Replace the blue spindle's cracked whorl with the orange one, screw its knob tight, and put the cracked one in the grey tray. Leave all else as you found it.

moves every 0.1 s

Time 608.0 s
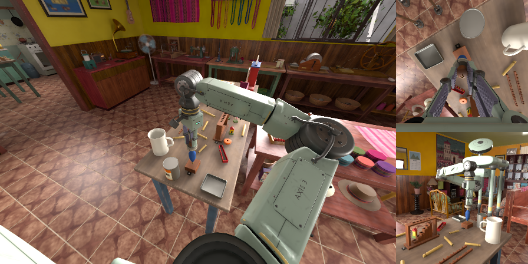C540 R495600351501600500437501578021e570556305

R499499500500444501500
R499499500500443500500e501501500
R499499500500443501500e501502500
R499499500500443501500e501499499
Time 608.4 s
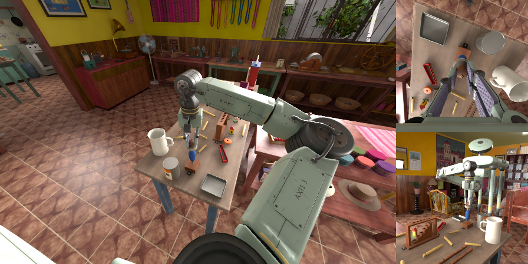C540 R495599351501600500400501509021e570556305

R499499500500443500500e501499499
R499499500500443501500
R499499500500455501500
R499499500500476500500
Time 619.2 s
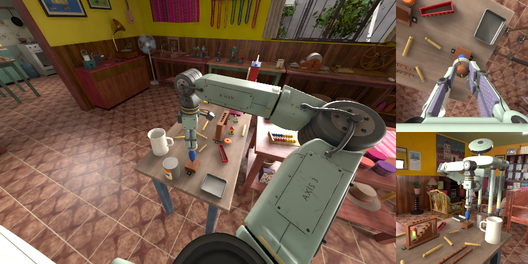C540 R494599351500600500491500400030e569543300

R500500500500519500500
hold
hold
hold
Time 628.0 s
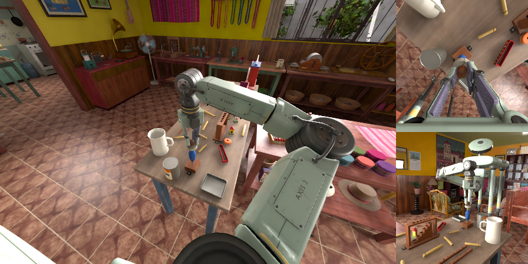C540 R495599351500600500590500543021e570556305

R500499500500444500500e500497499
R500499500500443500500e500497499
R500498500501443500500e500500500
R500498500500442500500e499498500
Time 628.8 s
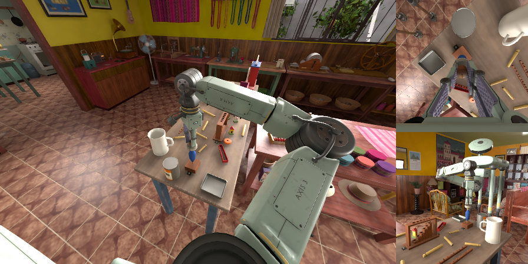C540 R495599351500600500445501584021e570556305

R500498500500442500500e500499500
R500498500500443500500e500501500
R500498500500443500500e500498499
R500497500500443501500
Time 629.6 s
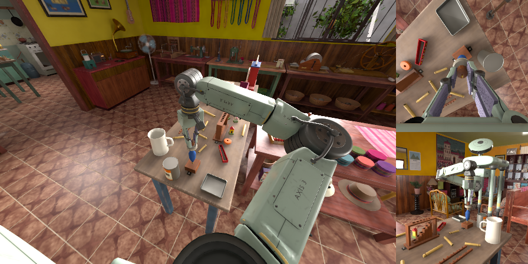C540 R495599351500600500413500451021e570557306

R500497500500465500500
R500497500500485501500
hold
R499497500500500500500
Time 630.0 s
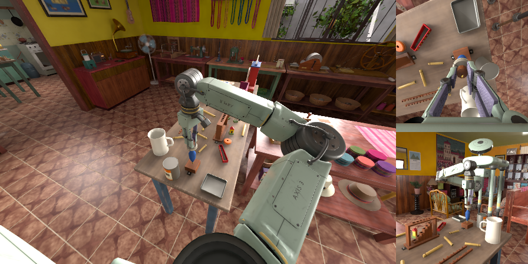C540 R495599351500600500433500426021e570560307

hold
hold
R500497500500504500510
R500497500500511500509
R500498500500528500500
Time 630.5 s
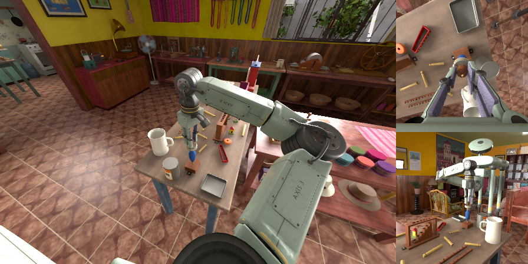C540 R495598351500600500430501428025e570559307

R500501500500544500500
R500501500500553500500
R500500499500555501500
R500500499500556501500
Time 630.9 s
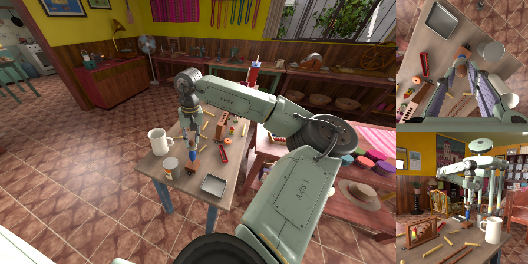C540 R494598351501600500402501481031e570553304

R500500500500556500500e498477490
R500500500500555500500e498486494
R500500500500555500500e500495497
R500501500500555501500e500497498
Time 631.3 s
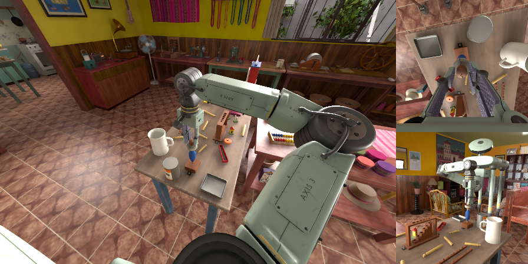C540 R494598351500600500423500564031e570547302

R500500500500555500500e500499500
R500500500500555500500e500499500
R500500500500556500500e501503501
R500500500500555500500e500500500
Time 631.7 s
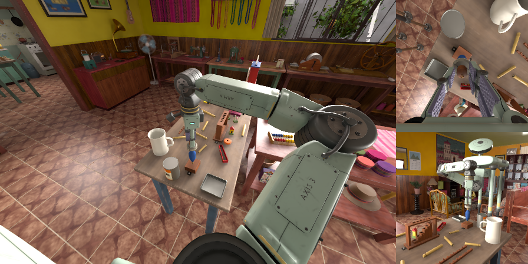C540 R495598351500600500491500600031e570547302

R500500500500555500500e501503501
R500500500500555500500
R500500500500556500500e501501500
R500500500500555500500e500499499
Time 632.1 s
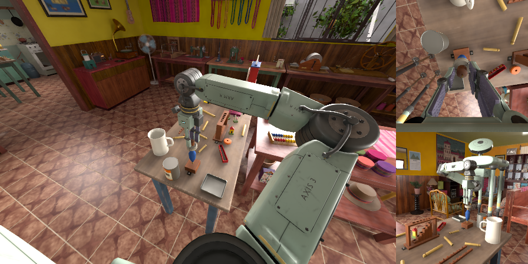C540 R495598351501600500564500577031e569546301

R500501500500555500500e501506502
R500500500500555500500e500499499
R500500500500556500500e501503501
R500500500500555500500e500498499
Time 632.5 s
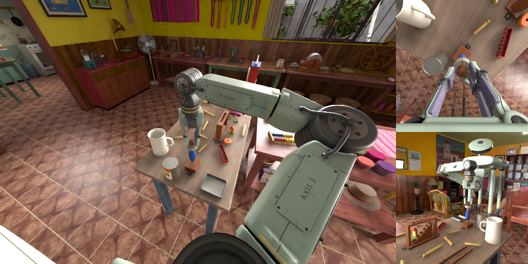C540 R495598351500600500599500510031e570547302

R500501500500555500500e501505502
R500500500500556500500e500499499
R500500500500556500500e500500500
R500500500500555500500e500498499
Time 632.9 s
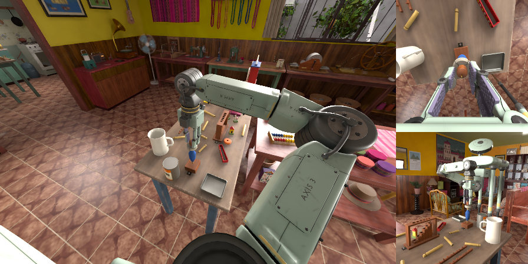C540 R495598351500600500578500437031e570547302

R500500500500555500500e500502501
R500501500500556500500e500500500
R500500500500553500500
R500500500500546500500
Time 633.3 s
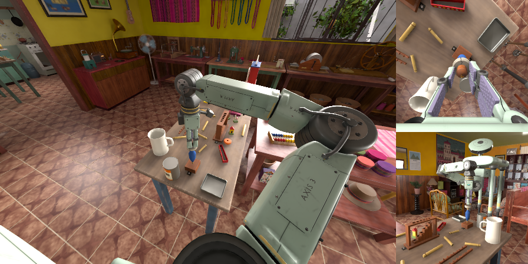C540 R494599351500600500511500401031e570546301

R500500500500534500500e497488495
R500500500500519500500
R500500501500507500500
hold
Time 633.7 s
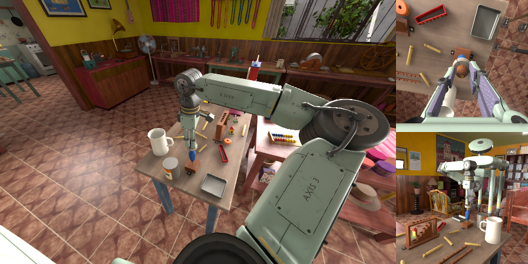C540 R495599351500600500479500402031e569542300

R500500500
hold
hold
R500500500500494500480
R500500500500485500500
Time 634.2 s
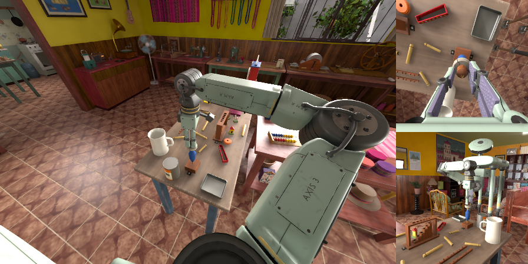C540 R495599351500600500485500401029e569543300

R500500500500469500500
R500500500500454500500
R500500500500445500500e503523510
R500500500500443500500
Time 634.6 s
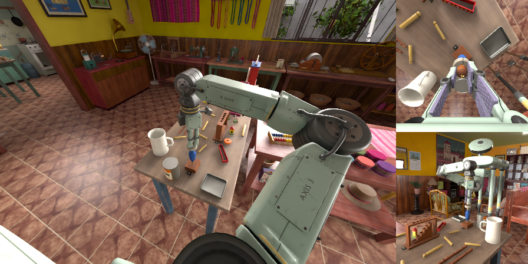C540 R495598351500600500547500412022e570549302

R500499500500443500500
R500499500500442500500
R500499500500443500500e500506503
R500499500500443500500
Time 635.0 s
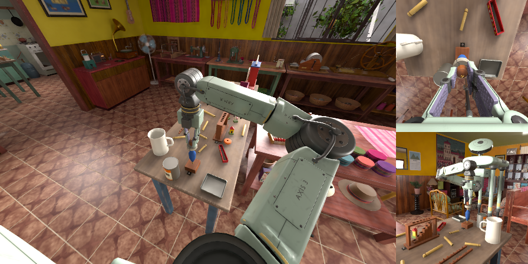C540 R495598351500600500593500464022e570555305

R500499500500443500500e500495498
R500499500500442500500
R500499500501443500500e499496499
R500499500500444500500e499498500
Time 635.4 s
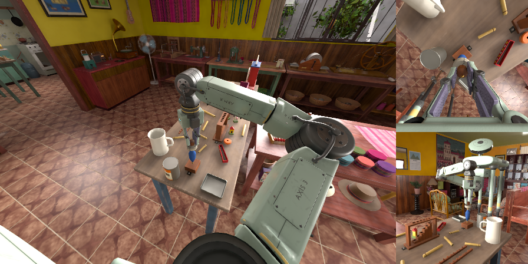C540 R495598351500600500586500551022e570556305

R500499500500443500500e500499500
R500498500500443500500e500498499
R500498500500442500500
R500498500500442500500e500497499
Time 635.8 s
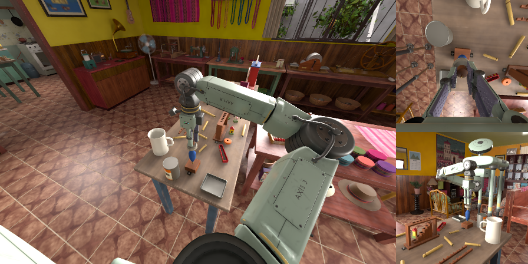C540 R495598351500600500532500595022e570556305

R500498500500444500500e500499500
R499498500501443500500e500495498
R499498500500442500500e500499500
R499498500500442500500e500501501
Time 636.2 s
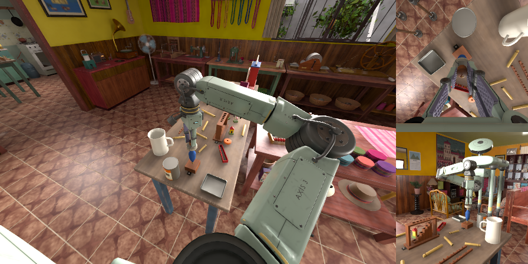C540 R495598351500600500454500589022e570555305

R500498500500443500500e500498499
R500498500500444501500
R500497500500444500500e500498499
R499497500500444500500e500499500
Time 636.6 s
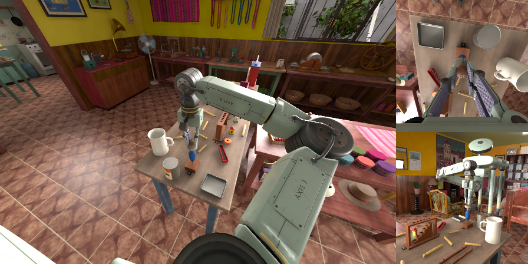C540 R495598351500600500402500518022e570556305

R499497500500443500500e500496499
R500497500500443500500e499498500
R500499500500442500500
R500501500500447500500
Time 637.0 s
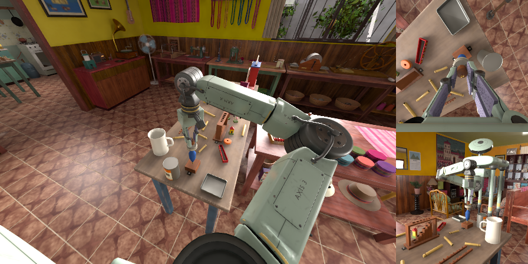C540 R495598351500600500419500441022e570556306

R500501500500466500500
R500500500500487500500
hold
hold
R501493499
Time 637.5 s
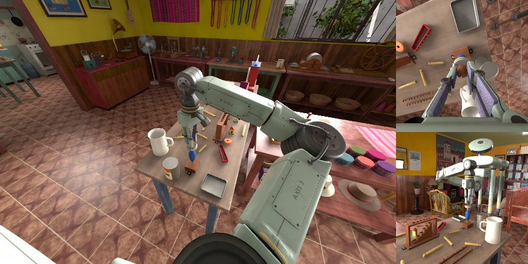C540 R494598351500600500433500426022e570560307

R504487499500502500500
R515485498500507500500
R528490496500512500500
R541499494500520500500
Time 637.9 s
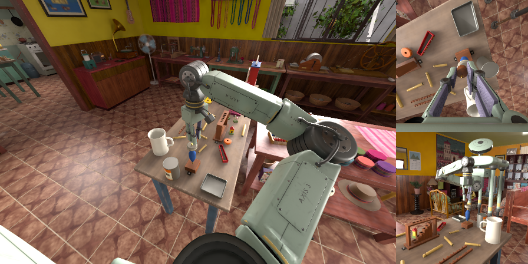C540 R500593350500600500426500432022e573557303

R549509492499528500500e529498461
R549521492499534500500e527489455
R543531493500536499500e523492458
R534540495500537499500e518502468
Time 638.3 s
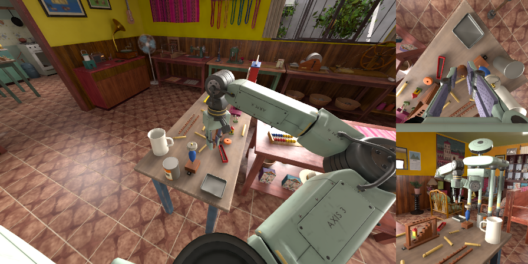C540 R519600347500600500404500471022e584555286

R528548496500538500500
R520553497500536500500
R513554498500532500500
R506553499500524500500
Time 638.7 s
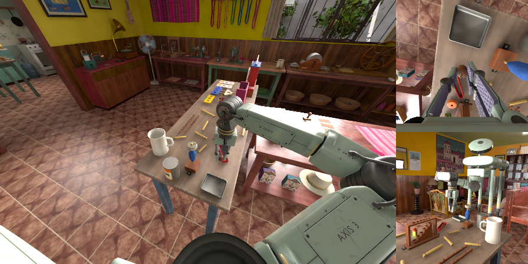C540 R528621346500600500402500521021e589561279

R504551500500517500500
R501540500501509500500
R500527500
R500518499
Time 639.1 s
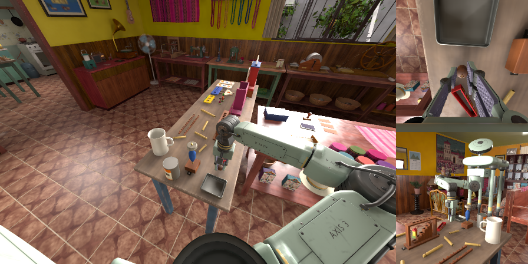C540 R529637346500600500407500537021e590568280

R500511500
R500505500
hold
hold
R500503501500500500513
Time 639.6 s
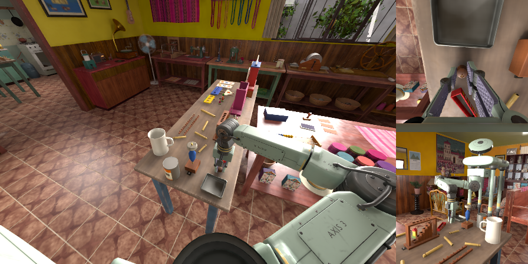C540 R529641346500600500407500537021e591570280

hold
hold
hold
hold
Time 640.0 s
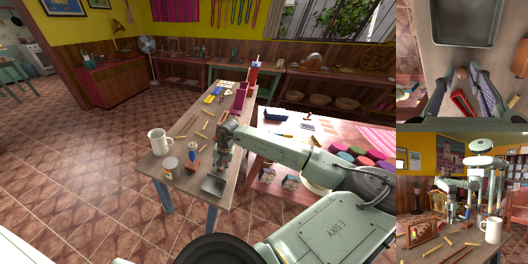C540 R529641346500600500407500537035e590570280

hold
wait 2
R500491500500500500524
R500481500500501500500
R500466500500504500500
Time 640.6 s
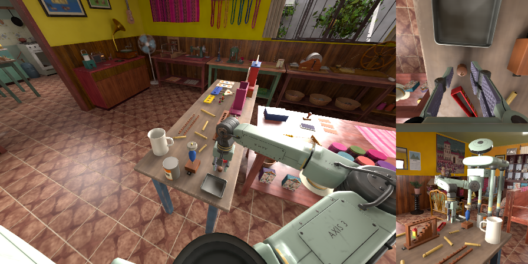C540 R529638346500600500407500537041e590568280

R499456500500510500500
R496449500500523500500
R493446501499536500500
R488448502499545500500
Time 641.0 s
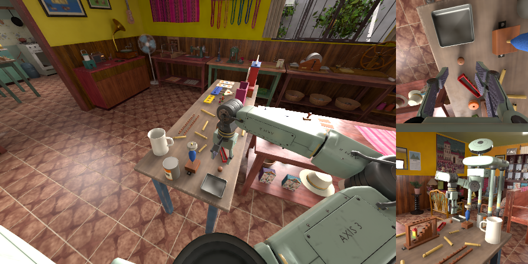C540 R528618346500600500423500563059e588556279

R484452503500549500500e488474508
R477457503500551500500e487481513
R471464504500552500500e485487520
R463472506499553500500e481489527
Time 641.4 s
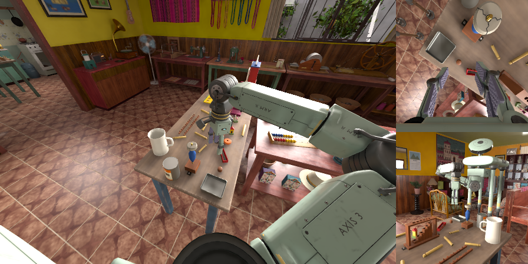C540 R519600347500600500483500598059e582547284

R458479507500551500500e478491530
R454488507500547501500e475496534
R452497507500543500500e475502536
R463511506500532500500e482512531
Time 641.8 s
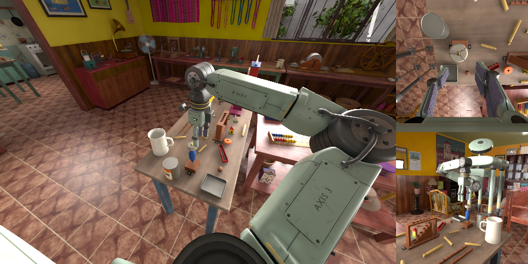C540 R500594350500600500548500588059e572545297

R478523504500520500500e491513519
R490526501500511501500e498512509
R497521500
R500512500
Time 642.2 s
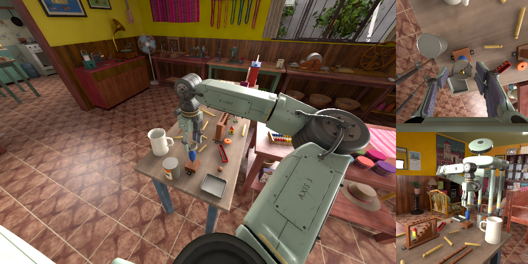C540 R494603351500600500564500577059e570550303

R501505500
R500501500
hold
hold
R500500500500500500460
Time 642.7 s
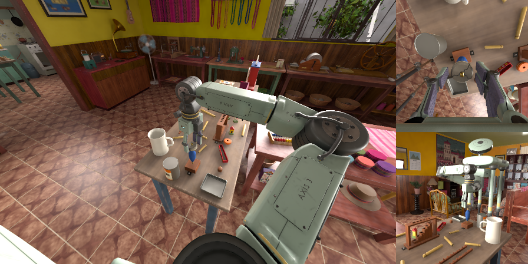C540 R495604351500600500564500577059e570550303

R500500500500500500460
R500500500500500500460
R500500500500500500460
R500500500500500500460
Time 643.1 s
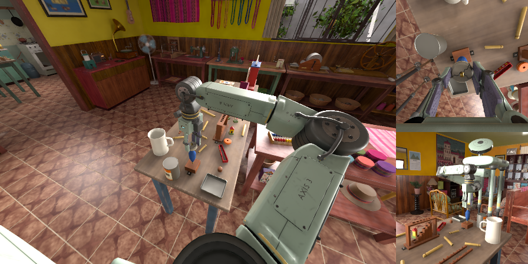C540 R495604351500600500564500577045e570550303

R500500500500500500490
R500500500500500500490
R500500500500500500490
R500496500
